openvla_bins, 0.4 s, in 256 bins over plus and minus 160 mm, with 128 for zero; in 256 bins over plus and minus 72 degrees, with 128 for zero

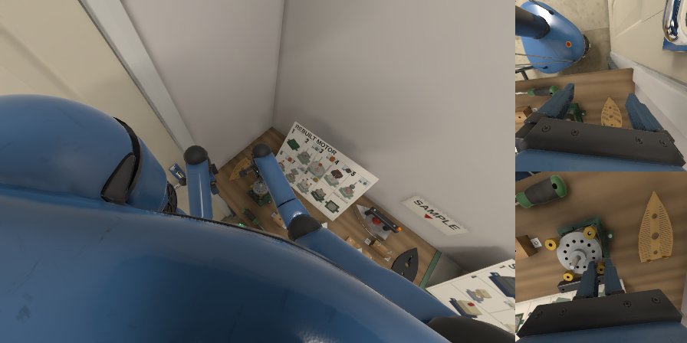R 15 30 881, 0 45 89, -64 -68 35, 16. L -208 49 813, 0 45 89, -47 -79 40, 94. Base. Camera 903, 0 -46 -89

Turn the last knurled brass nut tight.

128 128 128 128 169 210 27 128 128 128 128 128 128 254 128 128 128
